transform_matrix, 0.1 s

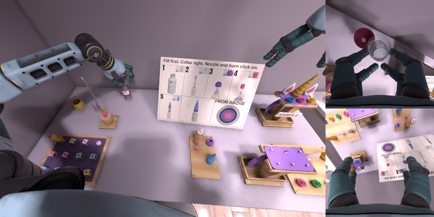R 527 -233 363, 0 0 -100, 0 100 0, 112, tips 19 -66 131, 19 66 131, -19 66 131, -19 -66 131. L 536 324 163, 44 -15 -89, 51 -77 39, 38, tips 19 26 131, 19 -29 131, -19 -10 127, -19 10 127. Base. Head 17 52. Camera 126 23 559, 59 18 -79, 29 -96 0
right matrix: -1.000 0.000 -0.002 0.527 0.000 1.000 -0.001 -0.233 0.002 -0.001 -1.000 0.363; gripper: 0.112; thumb: 0.019 -0.066 0.131; index: 0.019 0.066 0.131; middle: -0.019 0.066 0.131; ring: -0.019 -0.066 0.131
left matrix: 0.743 0.506 0.439 0.536 0.617 -0.771 -0.155 0.324 0.260 0.386 -0.885 0.163; gripper: 0.038; thumb: 0.019 0.026 0.131; index: 0.019 -0.029 0.131; middle: -0.019 -0.010 0.127; ring: -0.019 0.010 0.127
base: 0.000 0.000 0.000
head: 0.295 0.905

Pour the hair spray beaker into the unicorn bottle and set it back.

right matrix: -1.000 0.001 -0.001 0.527 0.001 1.000 -0.001 -0.233 0.001 -0.001 -1.000 0.363
left matrix: 0.750 0.522 0.406 0.534 0.641 -0.723 -0.256 0.321 0.160 0.453 -0.877 0.166; gripper: 0.024; thumb: 0.019 0.014 0.128; index: 0.019 -0.008 0.126; middle: -0.019 -0.009 0.126
